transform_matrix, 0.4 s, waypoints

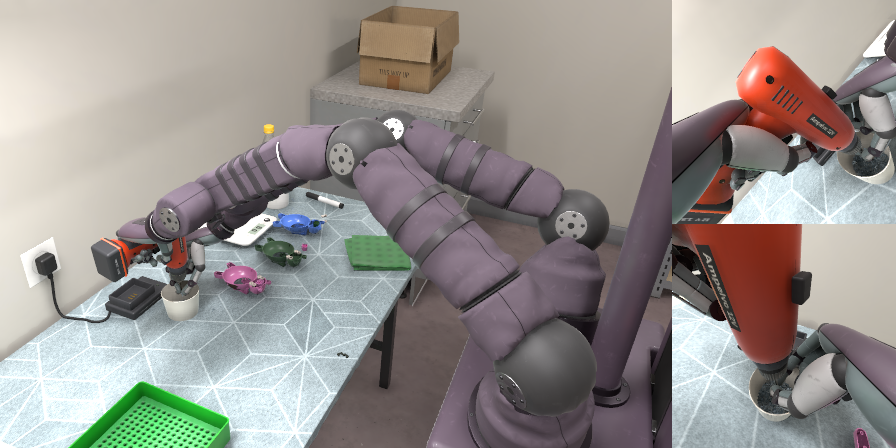R 812 -37 742, -4 50 -86, 100 9 0, 0, tips 15 34 139, 15 49 140, 7 36 71, -9 34 62, -22 34 56. L 823 47 841, 24 3 -97, -93 28 -23, 0, tips 53 -51 126, 18 -24 103, 5 -26 73, -8 -23 67, -19 -21 73. Camera 85 770 1505, 35 -79 -50, -91 -42 2
right matrix: -0.076 0.996 -0.042 0.812 0.862 0.087 0.500 -0.037 0.502 0.001 -0.865 0.742; gripper: 0.000; thumb: 0.015 0.034 0.139; index: 0.015 0.049 0.140; middle: 0.007 0.036 0.071; ring: -0.009 0.034 0.062; little: -0.022 0.034 0.056
left matrix: -0.268 -0.932 0.244 0.823 -0.959 0.283 0.030 0.047 -0.097 -0.226 -0.969 0.841; gripper: 0.000; thumb: 0.053 -0.051 0.126; index: 0.018 -0.024 0.103; middle: 0.005 -0.026 0.073; ring: -0.008 -0.023 0.067; little: -0.019 -0.021 0.073

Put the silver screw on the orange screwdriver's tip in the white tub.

right matrix: -0.075 0.996 -0.043 0.811 0.862 0.087 0.500 -0.037 0.501 0.001 -0.865 0.742; thumb: 0.015 0.037 0.138; index: 0.016 0.047 0.139; ring: -0.009 0.035 0.062
left matrix: -0.269 -0.933 0.240 0.823 -0.959 0.283 0.025 0.048 -0.092 -0.224 -0.970 0.849; thumb: 0.068 -0.054 0.119; index: 0.018 -0.023 0.103; middle: 0.004 -0.031 0.072; ring: -0.010 -0.028 0.065; little: -0.019 -0.021 0.065
